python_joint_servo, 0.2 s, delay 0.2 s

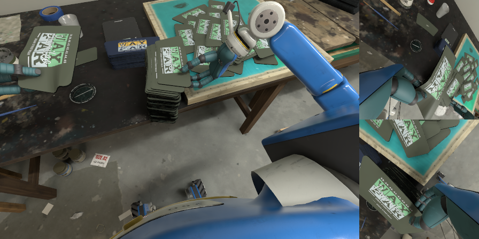R joints 17 58 -4 124 97 -86 142, 451 -161 167, 12 97 -21, -3 -21 -98, 27, tips 15 26 125, 21 68 125, 4 68 125. L joints 38 106 -24 133 132 -50 115, 420 154 295, 1 -97 -24, -39 -23 89, 0, tips 16 -39 124, 22 -51 126, 5 -53 125. Torso joints 486. Base. Head -19 59. Camera 116 -22 520, 48 -17 -86, -33 -94 0
right.servo_j([0.289, 1.011, -0.065, 2.164, 1.701, -1.496, 2.484])
right.gripper.move(0.027)
right.move_thumb(0.015, 0.026, 0.125)
right.move_index(0.021, 0.068, 0.125)
right.move_middle(0.004, 0.068, 0.125)
left.servo_j([0.662, 1.844, -0.410, 2.316, 2.302, -0.881, 2.009])
left.gripper.move(0.000)
left.move_thumb(0.016, -0.039, 0.124)
left.move_index(0.022, -0.051, 0.126)
left.move_middle(0.005, -0.053, 0.125)
torso.move(0.486)
base.move(0.000, 0.000, 0.000)
head.move(-0.336, 1.031)

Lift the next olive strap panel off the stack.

right.servo_j([0.288, 1.013, -0.063, 2.164, 1.704, -1.498, 2.484])
right.gripper.move(0.012)
right.move_thumb(0.015, 0.034, 0.125)
right.move_index(0.021, 0.058, 0.126)
right.move_middle(0.004, 0.060, 0.125)
left.move_thumb(0.018, -0.052, 0.119)
left.move_index(0.020, -0.041, 0.122)
left.move_middle(0.004, -0.049, 0.123)
